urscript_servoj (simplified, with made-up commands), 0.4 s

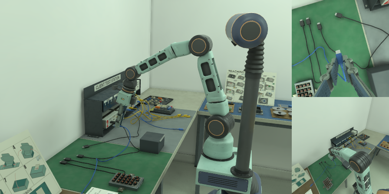R joints 14 13 11 108 -2 43 -3, 539 -30 995, 28 0 -96, 1 -100 0, 15. Torso joints 295. Base. Camera -47 1267 1536, 31 -91 -27, -95 -33 2
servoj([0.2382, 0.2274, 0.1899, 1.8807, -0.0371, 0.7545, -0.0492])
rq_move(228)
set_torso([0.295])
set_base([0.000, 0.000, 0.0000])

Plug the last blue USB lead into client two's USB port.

servoj([0.2390, 0.2279, 0.1902, 1.8800, -0.0359, 0.7551, -0.0510])
rq_move(255)
set_base([-0.008, -0.041, 0.0000])
